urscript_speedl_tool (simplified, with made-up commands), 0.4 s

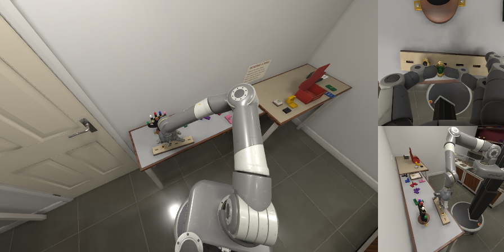R -152 858 480, -12 97 22, 94 4 35, 12, tips 0 -19 158, 30 99 175, 0 16 160, -30 109 170. Camera 952, 0 82 58, 100 0 0

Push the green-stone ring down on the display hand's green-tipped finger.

speedl(in_tool([0.043, -0.029, -0.078, -0.04, 0.68, -0.04]), a=5)
rq_move(255)
set_thumb([0.000, 0.000, 0.000])
set_index([0.000, 0.000, 0.000])
set_middle([0.000, 0.000, 0.000])
set_ring([0.000, 0.000, 0.000])
